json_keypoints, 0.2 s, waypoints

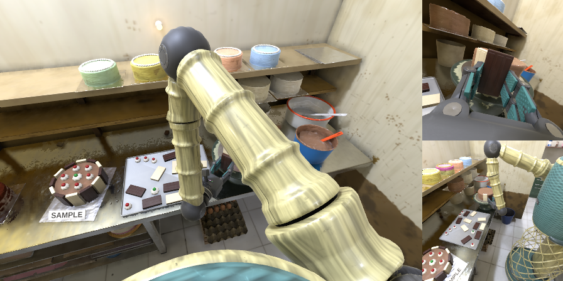R 582 -245 1020, 63 -77 -5, -77 -63 0, 46. Base. Camera 129 -28 1640, 69 -24 -69, -32 -95 0
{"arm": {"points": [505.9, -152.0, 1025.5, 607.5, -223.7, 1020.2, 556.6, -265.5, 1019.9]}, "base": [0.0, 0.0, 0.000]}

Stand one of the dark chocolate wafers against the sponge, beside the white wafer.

{"arm": {"points": [497.1, -163.0, 1018.7, 595.3, -238.3, 1019.7, 548.1, -275.7, 1019.9]}, "base": [0.1, 0.0, 0.000]}
